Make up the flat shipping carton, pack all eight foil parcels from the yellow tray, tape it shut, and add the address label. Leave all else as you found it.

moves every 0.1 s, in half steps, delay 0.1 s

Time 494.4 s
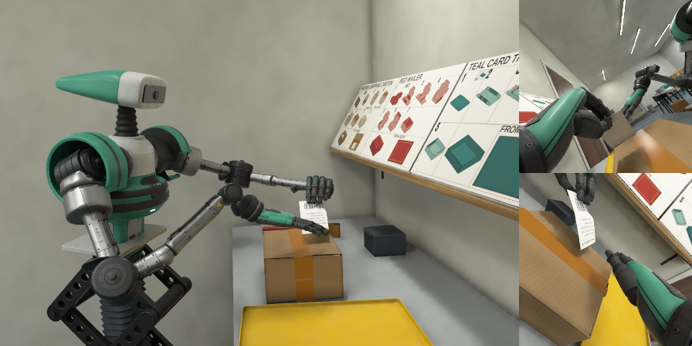C509 R515598526524597503596476515029t556604574i527643597m504653602r483645597l460623585e416595478 L535576568479547414511588545000t515459624i520447625m504448625r488453620l472450609e476565652

R500502511 L499540498500494500500
R499502509 L499540498
R499502509 L499540498
R499502509 L498540501
R501502508 L498536501
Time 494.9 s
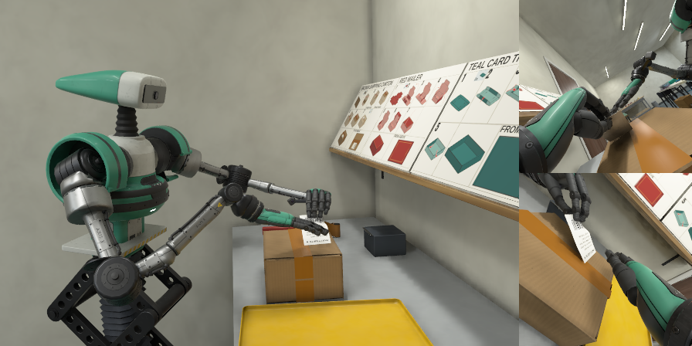C509 R515599528524597503596476515029t556604574i527643597m504653602r483645597l460623585e417596480 L535587567482547413509588546000t515459624i520447625m504448625r488453620l472450609e475569650

R500500506 L500532500
R500500504 L500522500
R499500503
hold
hold
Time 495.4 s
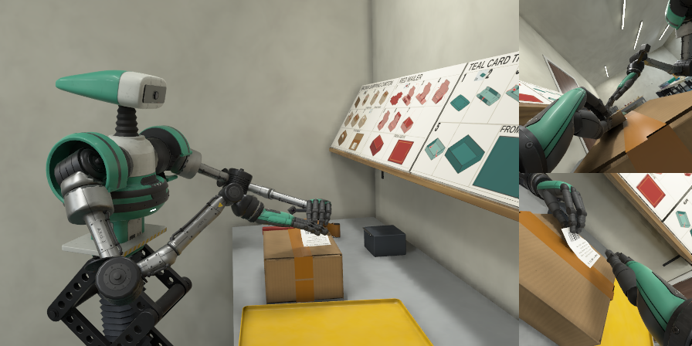C509 R515599530524597503596476515029t556604574i527643597m504653602r483645597l460623585e417596480 L535593567482547413509588546000t515459624i520447625m504448625r488453620l472450609e475571648

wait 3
R498498501
hold
hold
R500500500
R501500502
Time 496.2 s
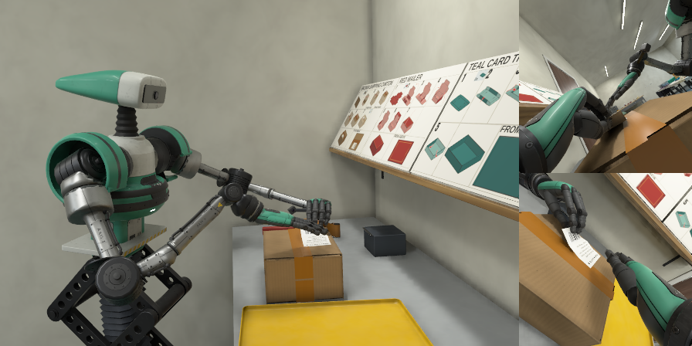C509 R514599530524597503596476515029t556604574i527643597m504653602r483645597l460623585e417596480 L535593568482547413509588546000t515459624i520447625m504448625r488453620l472450609e475570648

R499500515
R499502530500502500500 Lt500491497
R498506546
R499512554
R498526552
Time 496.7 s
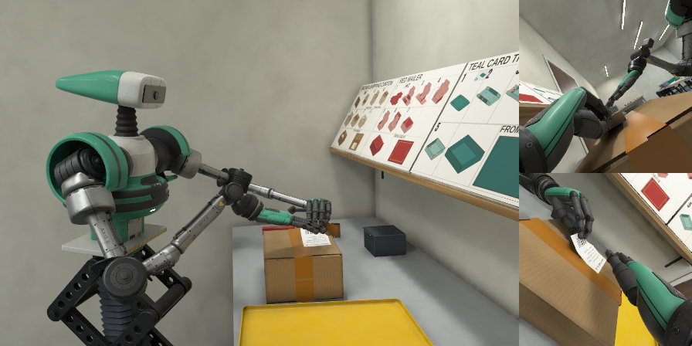C509 R514600539524597503596476514029t556604574i527643597m504653602r483645597l460623585e420597486 L535593568482547413509588546000t515459624i520448625m504448625r488453620l472450609e475570648

R497536544 L500498500
R499542530
R500542517
R500538506
R498530501
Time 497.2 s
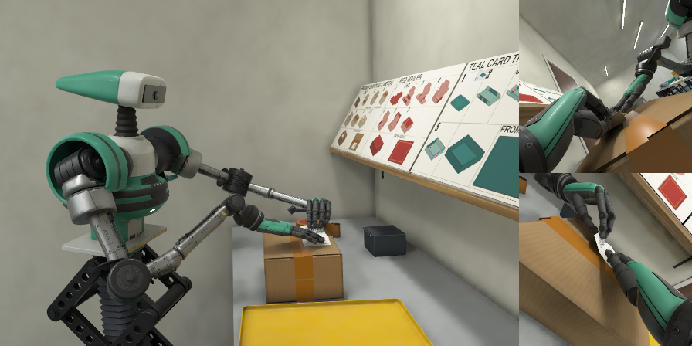C509 R514611546524597503596476514030t556604574i527643597m504654601r483645597l460623585e417600490 L535593568482547413509588546000t515459624i520448625m504448625r488453620l472450609e475570648

R499524498
R499524498m501498502
Rm501498503
Ri500497503
Ri500496504r500497503
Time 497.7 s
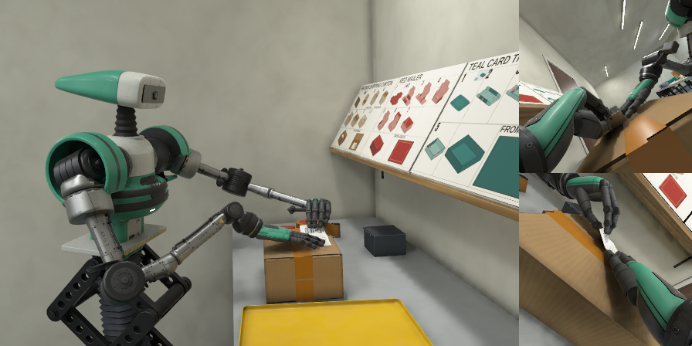C509 R514613546527596504595472514033t556604574i527646593m504657597r482647595l460623585e415601490 L535592568482547413509588546000t515459624i520447625m504449625r488453620l472450609e475570648

Ri500496505m500495506r500497504
Ri500497504m500494507r500496504 Lt500493498i500506498m500502499
Rm500494508r500496505 Lt500497499i500502499m500501499
R499514498499500509500i500495506m500493508 Lt500501500i500499500m500499500r500499500l500499500
Rr500496505 Lt500501500m500499500r500498500l500498500
Ri501495506m501494507r500495505 Lt500502500i500498500m500498500r500497500l500497500
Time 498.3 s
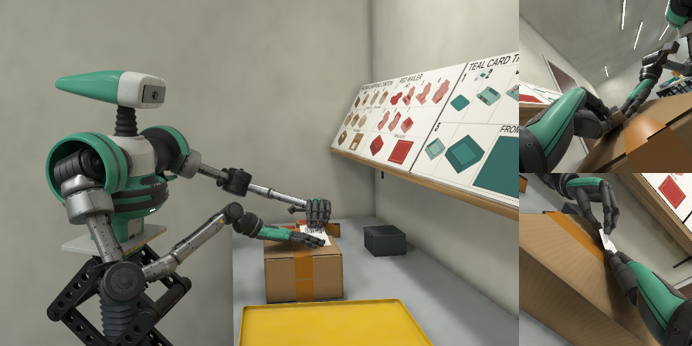C509 R514613546528596504595472514032t556604574i526645595m504656599r482646596l460623585e415601490 L535593568482547413509588546000t515460624i521446625m504448625r488453620l472449609e475570648

Ri501495506m501492509 Lt500503500i500497500m500497500r500497500l500497500
Ri501494506m501491510 Lt500507500i500494500m500492500r500493500l499493500
Rr500496505 Lt500514500i500489500m500488500r500487501l500484500
Ri500494506m500490510r500495505 Lt500515500i500490500m500489500
Rm500490510r500496505 Lt500513499r500490501l501492500
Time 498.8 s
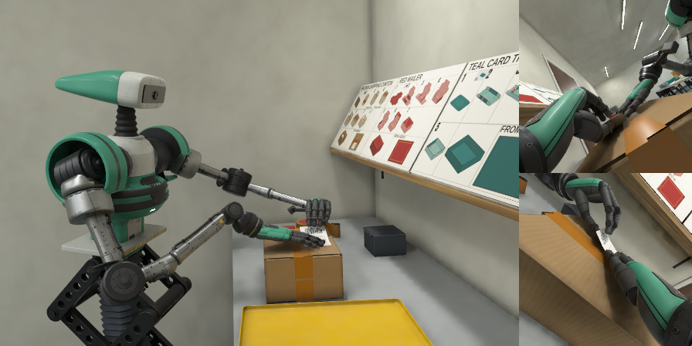C509 R515613546528596504595471514031t556604574i527644596m504655600r482645597l460623585e415601490 L535593567482547413509588546018t515471624i521438625m504438625r488441621l471437609e475570648

Ri500494507m500490510 Lr500494500l501497500
Rm500490511 Lt499505500r500496500
hold
Lt499503501
Rm500490511r500497503 Lt499502501
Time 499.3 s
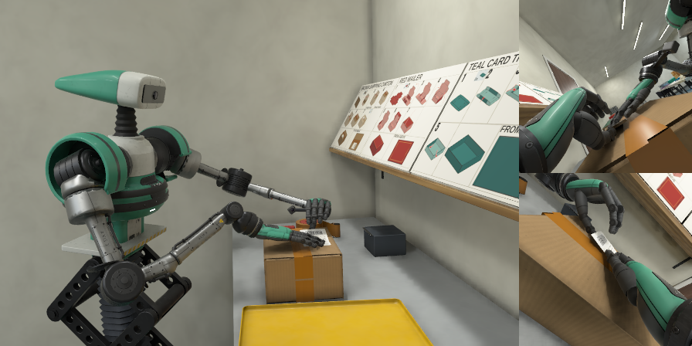C509 R515613546528596504595471514030t556604574i527643597m504654601r482645598l460623585e415601490 L535592567482547413509589546029t515477623i521433625m504433625r488433621l473431609e475570648

Lt499501501
Rm500490510 L501502504t499501501
Ri500495505m500491509 L502500510t499501501
L502498516t500501501
Rm500489511 L502496529
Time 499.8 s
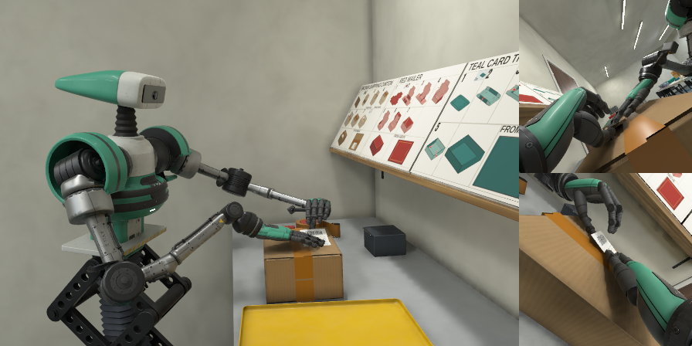C509 R515613546529596504595471514030t556604574i527643597m504654601r482644598l460623585e415601490 L534592568482547413509588546028t514476624i521433625m504433625r488433621l473431609e475570648

R497516499r500497503 L503492542t501500500
R499502496 L503486552
R498488501i499495505m499489511 L501482555t500497499
R497478516r500499501 L502476561
R496476534i499498502r500502498 L499468565
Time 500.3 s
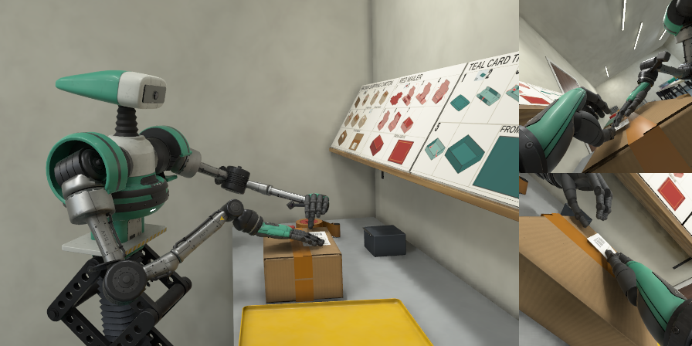C509 R515610547526596503595474514026t556604574i527639601m504650606r483642600l460623585e417601491 L535589581482547413509588546026t515475624i521433625m504433625r488433621l473431609e472568656

R493490545i500503497m501493506r500503497e524496525 L498456563500500500500t500499500
R493508545i500505495m501499500e518494513 L498448558
R495526527e505498502 L499444548
R497534510 L501446536
R498536501m503497503 L502454523
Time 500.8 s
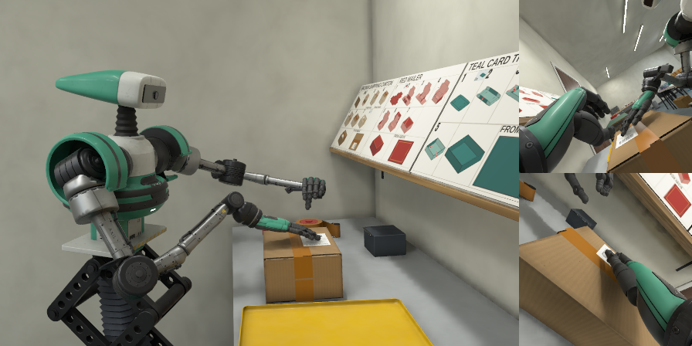C509 R513611556526597503596474513027t556604574i527643597m502650605r482645598l460623585e420600494 L535576596483547413509588546025t515473624i521433625m504433625r488433621l473431609e469561664

R500536500m504495505 L503464514
R502532499m505494507 L503482507
R504522499m505494507
R508502499m506494507r500498502
R511482500i500497503e533482498
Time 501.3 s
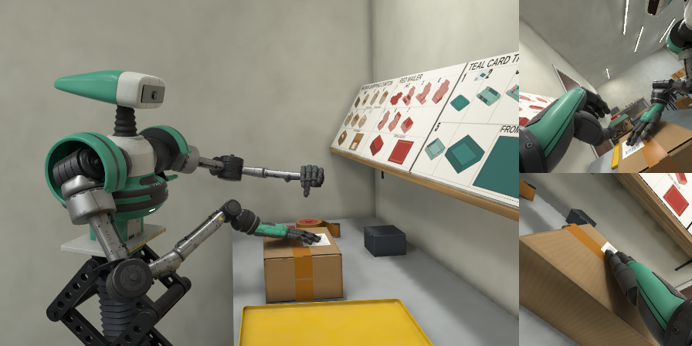C509 R513613556529596504595471513031t556604574i527645595m502655599r482646596l460623585e419601494 L534570599482547414509588546025t515473624i521433625m504433625r488433621l473431609e469559666

R507472514i500498503m505494508r500498502e541478502
R502472529i500500501m503495506e541478508
R496488536i500501500m500499502r500501500e533482507
R491506533m497503496e516492509
R492524520i500502498e500502506
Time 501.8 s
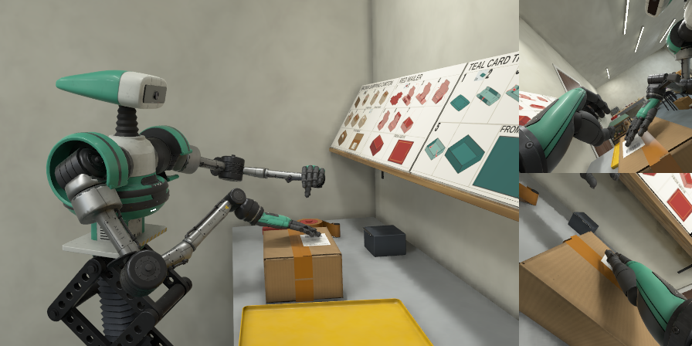C509 R514608561524597503596475514027t556604574i526644597m508649608r482645598l460623585e426597495 L535570599482547413509588546025t515473624i521433625m504433625r488433621l473431609e469559666

R498532507m498504495
R500534500m499502497
R501534497i501500500m500496504
R501528497i501500500m500496504r500496504
Ri500499501m500495505r500496504
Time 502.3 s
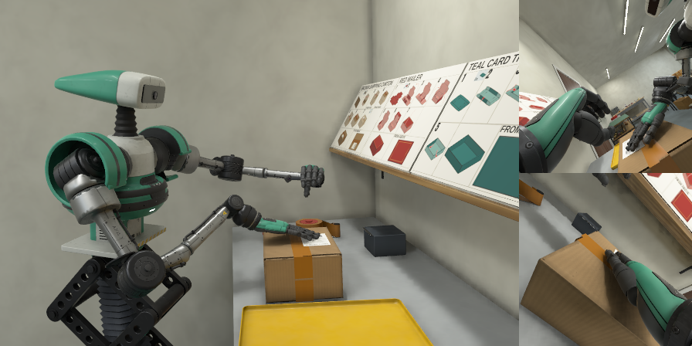C509 R513613564528596504595472514032t556604574i527646594m504656599r482647595l460623585e424598495 L534570599482547413509588546025t515473624i521433625m504433625r488433621l473431609e469559666

Rm500495505r500497503
Ri500498502m500495505r500498502
Ri501497503m501494505r500497503
Ri501496504m501495503
Ri501495505m501495504
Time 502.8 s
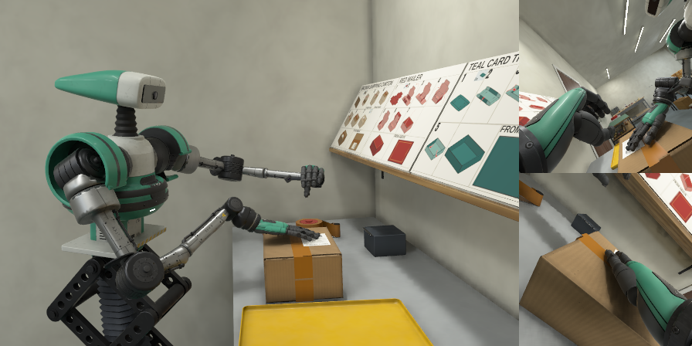C509 R513614564529596504595471514033t556604574i527646593m504657598r482647594l460623585e424598495 L534570599482547413509588546025t515473624i521433625m504433625r488433621l473431609e469560666

Ri500496504m501493506r500497504
Ri500496505m501494507
Rm501494508r500496505 L504502499
Ri500495506m501493509r500495506
Ri500495507r500494507
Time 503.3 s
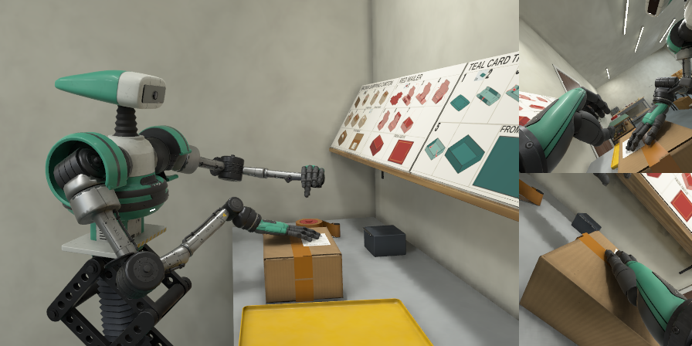C509 R513614564529596504595471514032t556604574i527646593m504657597r482647594l460623585e424598495 L535570599482547413509588546025t515473624i521433625m504433625r488433621l473431609e469560665

Ri500494507m501492510
Ri500494508r500494507 L503500501
R499504498i500492509m501491510r501493508
R499478498i500492509m501490511
R496452489i500492508m500491510r500493507
R488434473m500493507r500497503
R482430453i500503497m500502499r500503497
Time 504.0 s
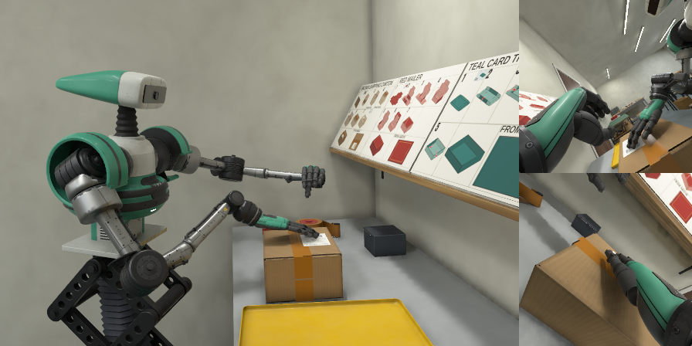C509 R513606563525597503596475514023t556604574i527637603m505647608r483640603l460623585e427596494 L535570599482547413509588546025t515473624i521433625m504433625r488433621l473431609e469560665

R477442438i500506494m500505495r500505495
R473452429m500506494e485488448
R473456427e482486445
R473454429i500501499r500501499
R471456430
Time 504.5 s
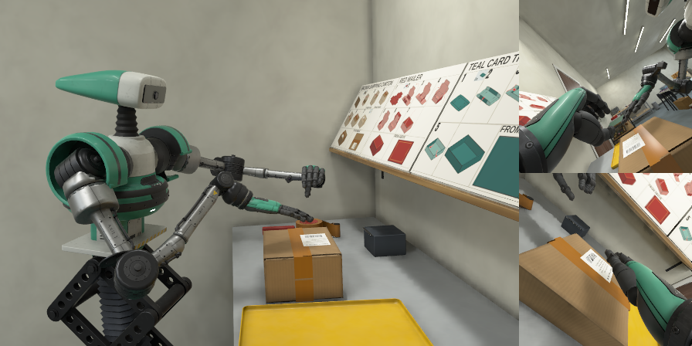C509 R506592545524597503596475514029t556604574i527643597m505653603r483644598l460623585e423593481 L535570599482547413509588546025t515473624i521433625m504433625r488433621l473431609e469560665

R474460437
R480468448
R487478464
R494490483
hold
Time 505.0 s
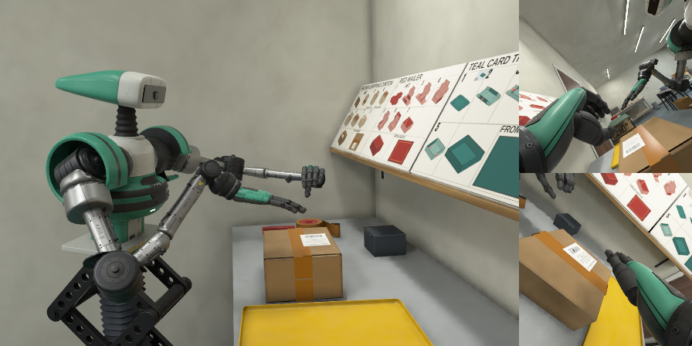C509 R501584532524597504596476514029t556604574i527643597m505653602r483645597l460623585e419591474 L535570599482547413509588546025t515473624i521433625m504433625r488433621l473431609e469560665

hold
hold
hold
hold
hold
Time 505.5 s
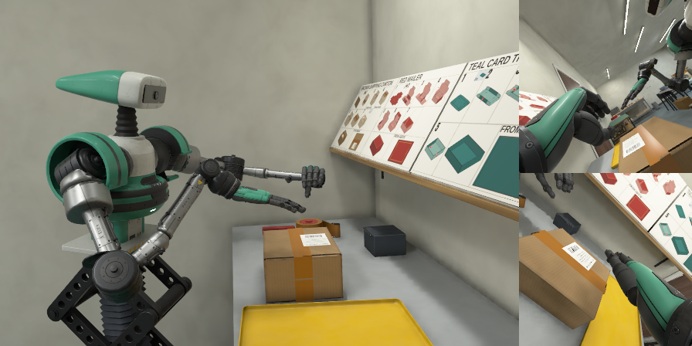C509 R501583531524597503596476514029t556604574i527643597m505653602r483645597l460623585e419591474 L535570599482547413509588546025t515473624i521433625m504433625r488433621l473431609e469560665

hold
hold
hold
hold
hold
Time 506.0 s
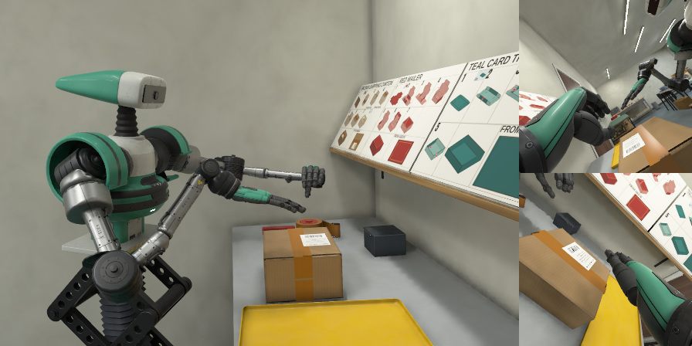C509 R501583532524597503596476514029t556604574i527643597m505653602r483645597l460623585e419591474 L535570599482547413509588546025t515473624i521433625m504433625r488433621l473431609e469560665

done
